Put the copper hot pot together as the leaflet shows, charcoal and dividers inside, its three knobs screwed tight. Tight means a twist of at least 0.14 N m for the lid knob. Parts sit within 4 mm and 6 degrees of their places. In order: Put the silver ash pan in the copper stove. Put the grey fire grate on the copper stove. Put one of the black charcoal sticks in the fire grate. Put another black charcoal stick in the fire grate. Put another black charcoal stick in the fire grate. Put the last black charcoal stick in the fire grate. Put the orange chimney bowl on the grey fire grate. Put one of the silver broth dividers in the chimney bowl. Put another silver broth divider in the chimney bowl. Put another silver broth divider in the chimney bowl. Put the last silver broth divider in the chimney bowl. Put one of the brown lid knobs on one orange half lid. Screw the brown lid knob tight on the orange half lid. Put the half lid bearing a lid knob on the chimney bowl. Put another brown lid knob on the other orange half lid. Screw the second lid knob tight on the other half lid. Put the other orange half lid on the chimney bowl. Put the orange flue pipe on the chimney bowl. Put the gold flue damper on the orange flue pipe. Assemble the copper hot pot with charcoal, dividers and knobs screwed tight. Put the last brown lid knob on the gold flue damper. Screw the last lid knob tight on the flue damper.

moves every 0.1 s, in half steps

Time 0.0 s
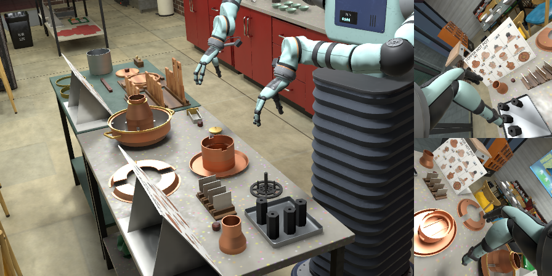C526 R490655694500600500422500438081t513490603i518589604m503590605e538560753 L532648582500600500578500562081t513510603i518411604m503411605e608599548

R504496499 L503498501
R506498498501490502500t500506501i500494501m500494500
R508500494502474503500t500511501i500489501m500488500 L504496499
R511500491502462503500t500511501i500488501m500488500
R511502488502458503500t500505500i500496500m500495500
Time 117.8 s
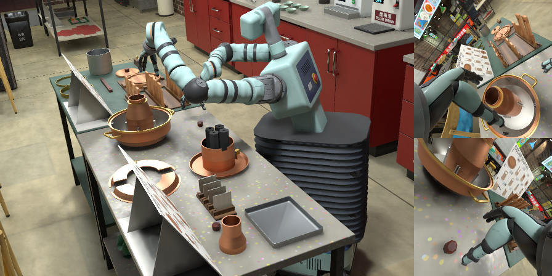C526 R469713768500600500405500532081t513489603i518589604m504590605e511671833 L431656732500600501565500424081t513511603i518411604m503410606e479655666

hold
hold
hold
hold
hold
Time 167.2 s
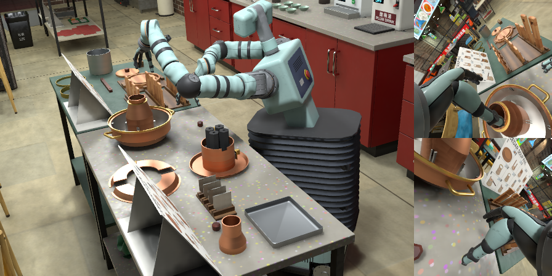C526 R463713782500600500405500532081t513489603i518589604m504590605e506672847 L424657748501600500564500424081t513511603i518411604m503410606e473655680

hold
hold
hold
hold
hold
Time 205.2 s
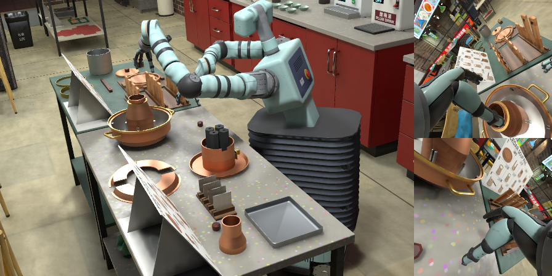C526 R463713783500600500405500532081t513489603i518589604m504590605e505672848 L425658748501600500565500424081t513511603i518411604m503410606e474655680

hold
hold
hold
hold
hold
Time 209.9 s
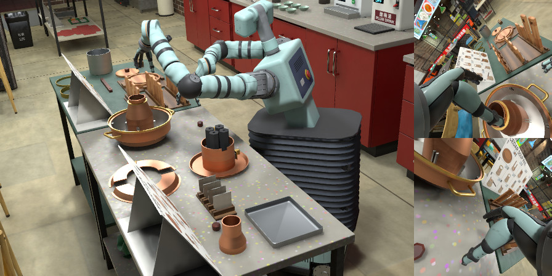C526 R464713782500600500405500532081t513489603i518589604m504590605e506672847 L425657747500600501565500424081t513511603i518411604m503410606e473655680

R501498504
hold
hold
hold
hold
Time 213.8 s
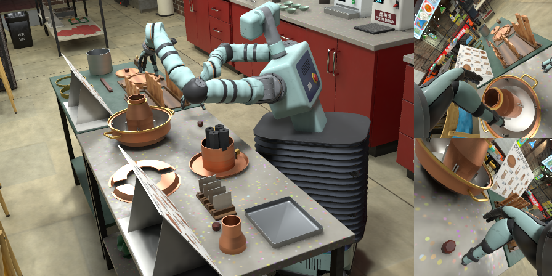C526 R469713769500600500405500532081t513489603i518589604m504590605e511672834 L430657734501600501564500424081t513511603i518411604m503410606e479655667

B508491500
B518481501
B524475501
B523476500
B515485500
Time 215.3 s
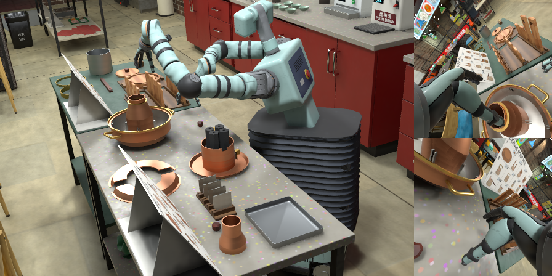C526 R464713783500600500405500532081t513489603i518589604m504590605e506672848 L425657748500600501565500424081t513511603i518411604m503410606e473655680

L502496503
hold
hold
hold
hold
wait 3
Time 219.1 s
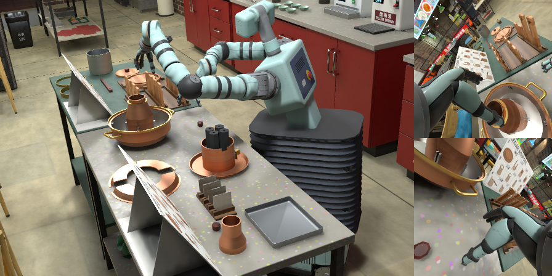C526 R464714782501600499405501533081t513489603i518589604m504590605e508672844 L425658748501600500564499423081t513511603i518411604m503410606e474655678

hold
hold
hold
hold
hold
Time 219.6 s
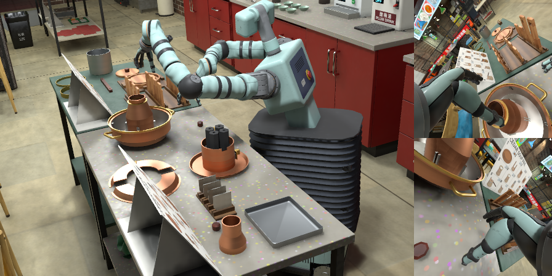C526 R464713781500600500405500532081t513489603i518589604m504590605e506671846 L426657746500600501564501423081t513511603i518411604m503410606e474655679

hold
hold
hold
hold
hold
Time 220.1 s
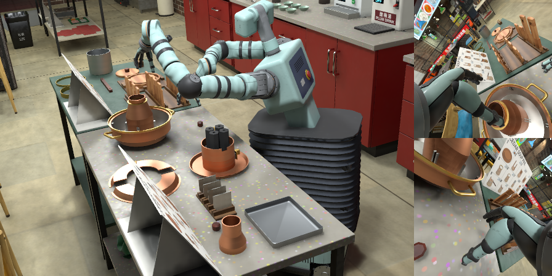C526 R464713782500600500405500532081t513489603i518589604m504590605e506672846 L425657747500600501564500423081t513511603i518411604m503410606e474655679

hold
hold
hold
hold
hold
hold
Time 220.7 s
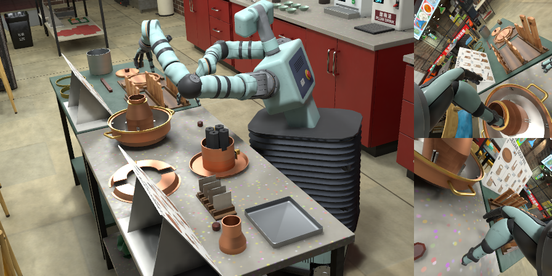C526 R464713782500600500405500532081t513489603i518589604m504590605e506672846 L425657747501600501564500423081t513511603i518411604m503410606e474655679

hold
hold
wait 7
B496504500
B488512500
B480520500
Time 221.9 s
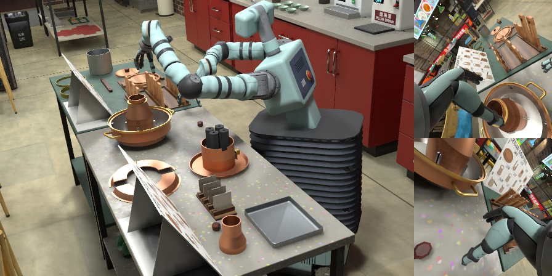C526 R465713778500600499405501532081t513489603i518589604m504590605e508672843 L426658744501600500564499423081t513511603i518411604m503410606e475655676

B477523501
B482518501
hold
hold
hold
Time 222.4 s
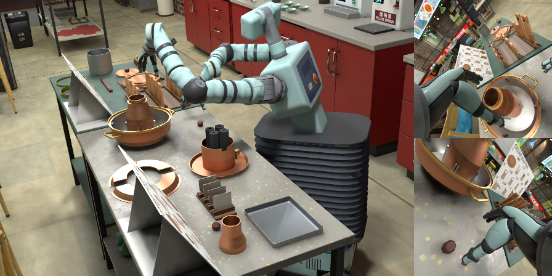C526 R469713769500600500405500532081t513489603i518589604m504590605e512672834 L430657734501600501564500424081t513511603i518411604m503410606e478655667

hold
hold
hold
hold
hold
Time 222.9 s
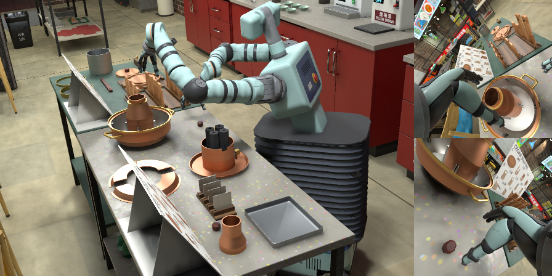C526 R469713769500600500405500532081t513489603i518589604m504590605e511672834 L430657734501600501564500424081t513511603i518411604m503410606e479655667

hold
hold
hold
hold
hold
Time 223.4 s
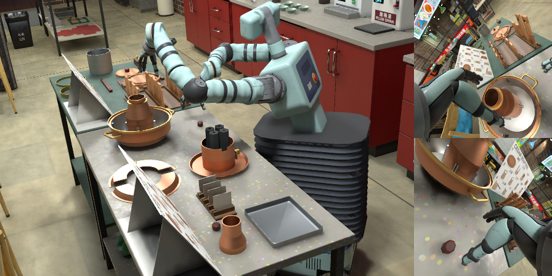C526 R469713769500600500405500532081t513489603i518589604m504590605e511672834 L430657734500600501564500424081t513511603i518411604m503410606e479655667

B501499500
B507493500
B516483500
B523475500
B523475500
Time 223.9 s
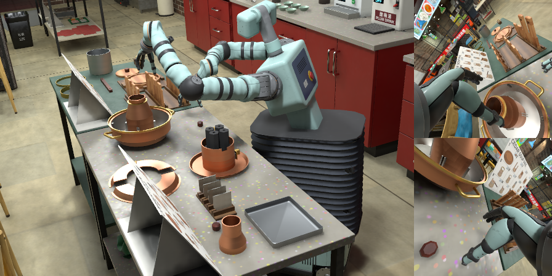C526 R465713780500600500405500532081t513489603i518589604m504590605e508672843 L426658745501600500564500424081t513511603i518411604m503410606e475655676

B517483500
hold
hold
hold
hold
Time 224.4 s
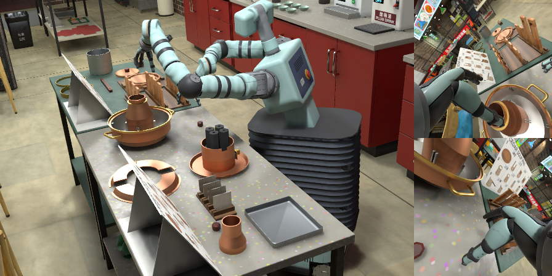C526 R464712782500600500405500532081t513489603i518589604m504590605e506671848 L425657747500600501564501424081t513511603i518411604m503410606e474655680

hold
hold
hold
hold
hold
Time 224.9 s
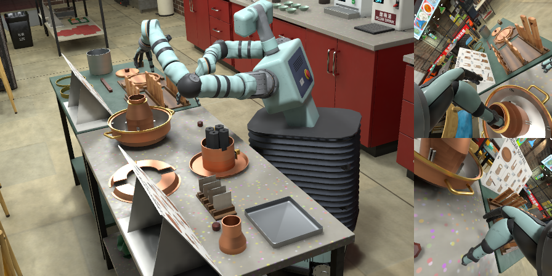C526 R463713783500600500405500532081t513489603i518589604m504590605e506671848 L425657748501600501564500424081t513511603i518411604m503410606e473655681

hold
hold
hold
hold
hold
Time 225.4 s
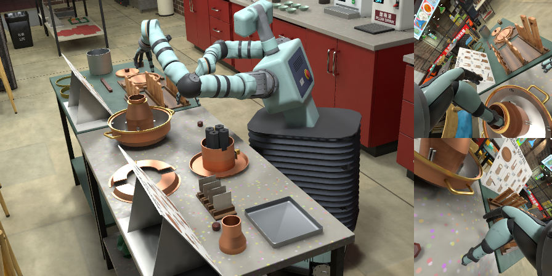C526 R463713783500600500405500532081t513489603i518589604m504590605e506672848 L425657749501600501564500424081t513511603i518411604m503410606e473655681

hold
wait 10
B497502500
B489511499
B479521498
B474525498
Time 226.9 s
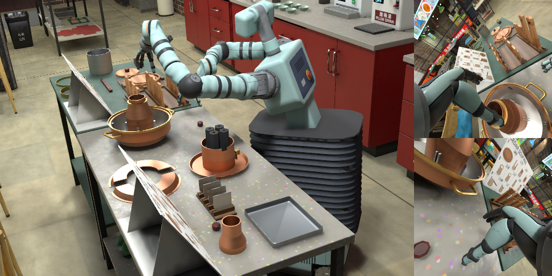C526 R466713779500600499405501533081t513489603i518589604m504590605e509671842 L427658744501600500564499423081t513511603i518411604m503410606e476655675

B476523498
B485515499
hold
hold
hold
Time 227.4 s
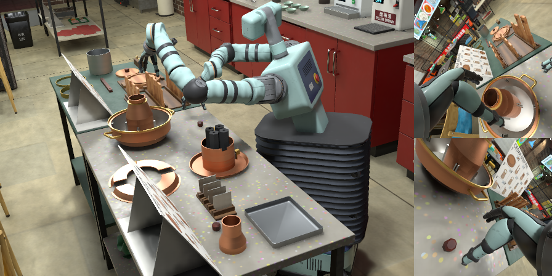C526 R470714770500600500406500533081t513489603i518589604m504590605e513672834 L430658735501600500564500423081t513511603i518411604m503410606e478655667

hold
hold
hold
hold
hold
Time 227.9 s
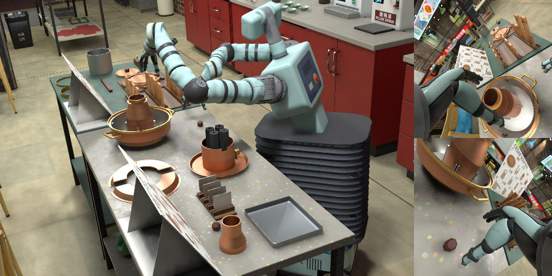C526 R470713769500600500406500533081t513489603i518589604m504590605e513672834 L431657734501600501564500423081t513511603i518411604m503410606e479655667

hold
hold
hold
hold
hold
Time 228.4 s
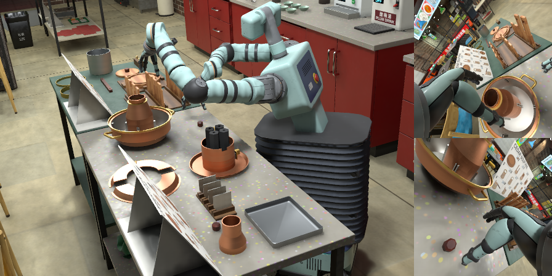C526 R470713769500600500406500533081t513489603i518589604m504590605e513672834 L431657735500600501564500423081t513511603i518411604m503410606e479655667

B504496500
B513487501
B522478501
B525474501
B521478501
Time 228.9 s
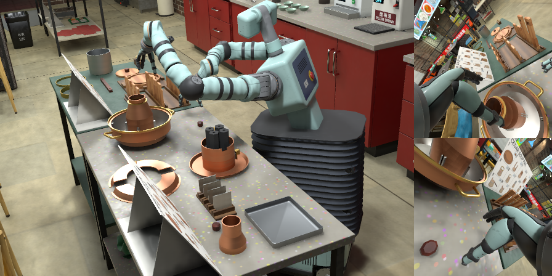C526 R465713780500600500406500533081t513489603i518589604m504590605e508672845 L426658746501600500564500423081t513511603i518411604m503410606e475655678

B511488500
hold
hold
hold
hold
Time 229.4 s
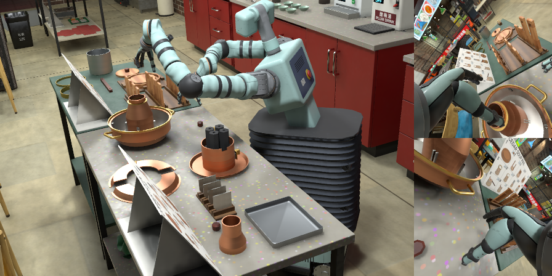C526 R465713782500600500405500533081t513489603i518589604m504590605e507671848 L426657747500600501564501423081t513511603i518411604m503410606e474655681

hold
hold
hold
hold
hold
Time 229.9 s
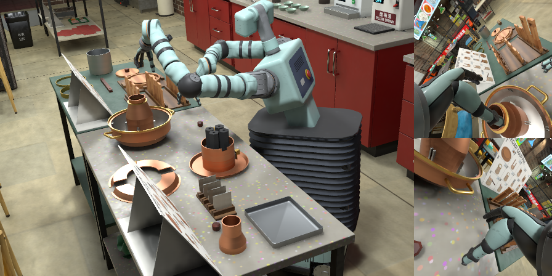C526 R464713783500600500405500533081t513489603i518589604m504590605e507671848 L425657749500600501564500423081t513511603i518411604m503410606e474655681

hold
hold
hold
hold
hold
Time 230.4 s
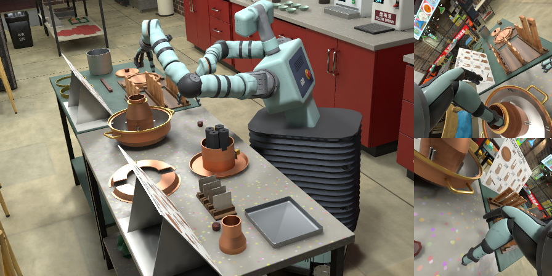C526 R464713783500600500405500533081t513489603i518589604m504590605e507672848 L425657749501600501564500423081t513511603i518411604m503410606e474655681

hold
hold
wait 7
B497504500
B488514501
B479523502
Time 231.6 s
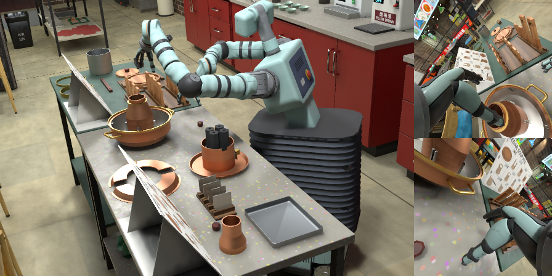C526 R465714781500600499405501533081t513489603i518589604m504590605e508672844 L426658747501600500564499423081t513511603i518411604m503410606e475655677

B476526502
B481522502
B490512501
hold
hold
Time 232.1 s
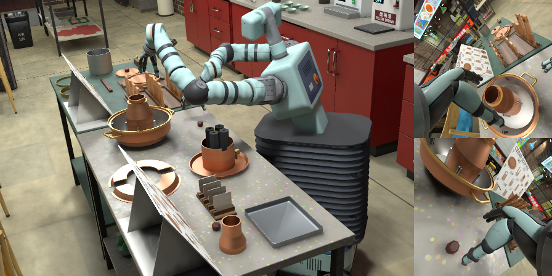C526 R469713768500600500405500532081t513489603i518589604m504590605e511672833 L430658733501600501565500424081t513511603i518411604m503410606e479655666

hold
hold
hold
hold
hold
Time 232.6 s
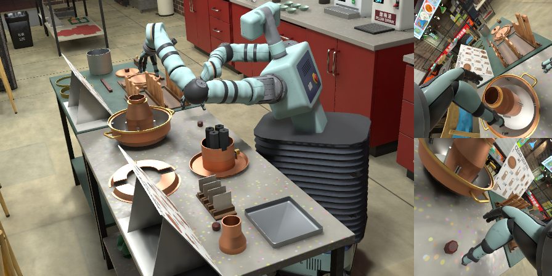C526 R469713768500600500405500532081t513489603i518589604m504590605e511672833 L430657733500600501565500424081t513511603i518411604m503410606e479655666

hold
hold
hold
hold
hold
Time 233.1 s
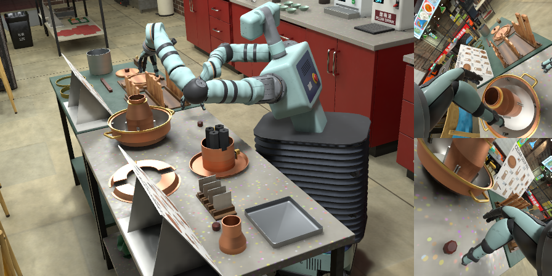C526 R469713768500600500405500532081t513489603i518589604m504590605e511672833 L430657733500600501565500424081t513511603i518411604m503410606e479655666

B501499500
B508492500
B517482500
B523475500
B523475499
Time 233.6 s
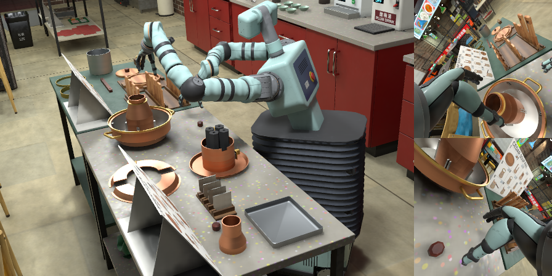C526 R466713777500600500405500532081t513489603i518589604m504590605e508672842 L427657742501600501565500424081t513511603i518411604m503410606e475655675

B516484499
hold
hold
hold
hold
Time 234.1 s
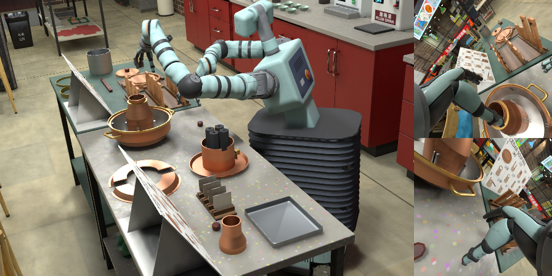C526 R464712781500600500405500532081t513489603i518589604m504590605e506671847 L425657746500600501565501424081t513511603i518411604m503410606e474655680

R498502511
hold
hold
hold
hold
